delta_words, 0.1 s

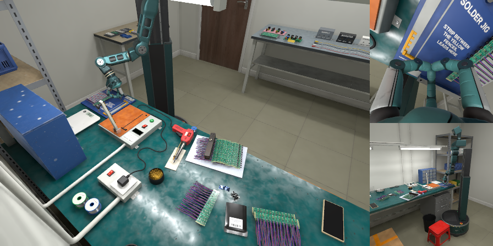R -455 762 1132, 0 100 0, -86 0 51, 2, tips 0 -9 137, 8 5 137, -8 4 137. Base. Camera 1560, 0 66 75, 100 0 0

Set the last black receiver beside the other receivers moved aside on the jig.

R right 37 up 3 away 26 cw 4 close 1t500501499i498499498m503498498 B500500500
